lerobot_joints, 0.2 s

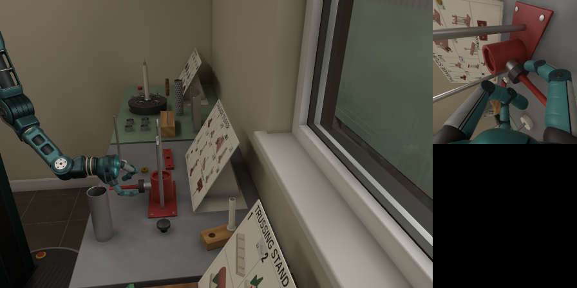R joints 30 13 50 117 -49 81, 574 -71 106, 69 46 -56, -70 21 -68, 67, tips 0 29 107, 42 24 152, -42 24 153. Torso joints 845. Base. Camera 934 -1087 766, -8 89 -45, 100 9 1
{"j1.pos": 29.7, "j2.pos": 13.1, "j3.pos": 50.4, "j4.pos": 116.7, "j5.pos": -49.1, "j6.pos": 80.9, "grip.pos": 46, "thumb_x.pos": 0.0, "thumb_y.pos": 29.4, "thumb_z.pos": 106.6, "index_x.pos": 41.7, "index_y.pos": 24.1, "index_z.pos": 152.4, "middle_x.pos": -41.8, "middle_y.pos": 24.1, "middle_z.pos": 152.7, "t1.pos": 845.0, "forward.pos": 0.0, "left.pos": 0.0, "turn_left.pos": 0.0}

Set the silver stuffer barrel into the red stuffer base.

{"j1.pos": 30.9, "j2.pos": 10.3, "j3.pos": 58.6, "j4.pos": 111.6, "j5.pos": -47.9, "j6.pos": 88.1, "grip.pos": 46, "thumb_x.pos": 0.0, "thumb_y.pos": 29.1, "thumb_z.pos": 106.6, "index_x.pos": 42.0, "index_y.pos": 23.8, "index_z.pos": 152.3, "middle_x.pos": -41.8, "middle_y.pos": 24.3, "middle_z.pos": 152.6, "t1.pos": 845.0, "forward.pos": 0.0, "left.pos": 0.0, "turn_left.pos": 0.0}
